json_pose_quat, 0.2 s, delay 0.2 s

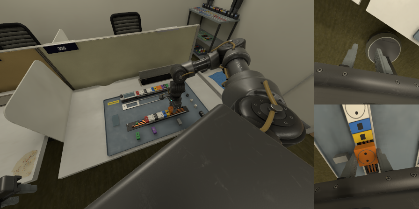R 391 -384 75, 0 0 -100, 96 -28 0, 44. L 360 350 207, 0 0 -100, 0 -100 0, 42. Base. Head -36 53. Camera 110 -44 687, 49 -36 -80, -59 -81 0
{"right": {"position": [0.391, -0.384, 0.075], "rotation": [0.001, -0.799, -0.602, 0.000], "gripper": 0.044}, "left": {"position": [0.360, 0.350, 0.207], "rotation": [0.001, 1.000, 0.001, 0.000], "gripper": 0.042}, "base": [0.000, 0.000, 0.000], "head": [-0.631, 0.922]}

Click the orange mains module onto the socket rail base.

{"right": {"position": [0.391, -0.381, 0.049], "rotation": [-0.003, -0.801, -0.598, -0.001], "gripper": 0.034}}
